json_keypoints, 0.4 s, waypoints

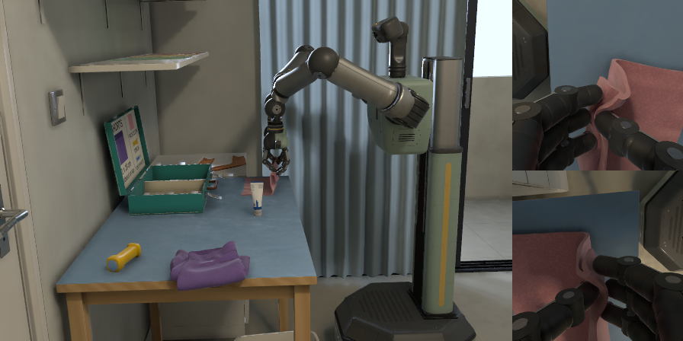R 510 -97 868, -1 0 -100, -100 0 1, 3, tips 0 -8 143, 23 5 144, 0 13 147, -23 8 145. L 516 86 867, 0 0 -100, 100 -1 0, 2, tips 0 7 142, 23 -6 144, 0 -13 146, -23 -7 145. Base. Camera 581 2034 1352, 1 -97 -24, -100 0 -3
{"right": {"points": [511.6, -97.5, 987.5, 521.8, -97.2, 867.4, 498.9, -97.3, 867.7], "thumb": [0.0, -7.7, 142.6], "index": [23.0, 5.5, 143.9], "middle": [0.0, 12.9, 146.6], "ring": [-23.0, 7.5, 144.9]}, "left": {"points": [515.9, 85.7, 987.3, 526.8, 85.7, 867.3, 504.9, 85.8, 867.3], "thumb": [0.0, 6.8, 142.1], "index": [23.0, -5.5, 144.3], "middle": [0.0, -12.9, 146.3], "ring": [-23.0, -6.9, 144.6]}, "base": [0.0, 0.0, 0.000]}

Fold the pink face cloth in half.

{"right": {"points": [534.7, -97.6, 980.3, 543.7, -97.3, 860.2, 523.7, -97.4, 860.4], "thumb": [0.0, 1.4, 138.2], "index": [23.0, 4.3, 143.4], "middle": [0.0, 4.1, 143.8], "ring": [-23.0, 5.0, 143.5]}, "left": {"points": [540.6, 87.2, 979.7, 550.8, 87.2, 859.7, 530.8, 87.3, 859.7], "thumb": [0.0, -0.6, 138.6], "index": [23.0, -5.1, 143.3], "middle": [0.0, -4.9, 143.5], "ring": [-23.0, -4.7, 143.7]}, "base": [-0.1, 0.2, 0.000]}
